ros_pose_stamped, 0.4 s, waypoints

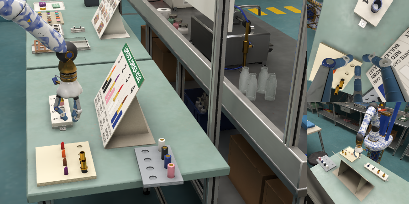R 490 84 99, 0 1 -100, 100 1 0, 27, tips 0 -21 147, 19 11 147, -18 10 146. Base. Camera 418 -1474 883, 22 88 -43, 97 -24 0
pose: {position: {x: 0.4902, y: 0.0835, z: 0.0995}, orientation: {x: -0.704, y: -0.710, z: -0.003, w: 0.005}}
gripper: {position: 0.0267}
thumb: {thumb_x: 0.0000, thumb_y: -0.0214, thumb_z: 0.1468}
index: {index_x: 0.0186, index_y: 0.0108, index_z: 0.1466}
middle: {middle_x: -0.0184, middle_y: 0.0103, middle_z: 0.1462}
base: {forward: 0.0000, left: 0.0000, turn_left: 0.000}

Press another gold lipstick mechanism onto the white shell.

pose: {position: {x: 0.5065, y: -0.0841, z: 0.0950}, orientation: {x: -0.705, y: -0.709, z: -0.001, w: 0.003}}
gripper: {position: 0.0269}
thumb: {thumb_x: 0.0000, thumb_y: -0.0220, thumb_z: 0.1467}
index: {index_x: 0.0193, index_y: 0.0105, index_z: 0.1466}
middle: {middle_x: -0.0188, middle_y: 0.0108, middle_z: 0.1462}
base: {forward: -0.0002, left: 0.0000, turn_left: 0.000}
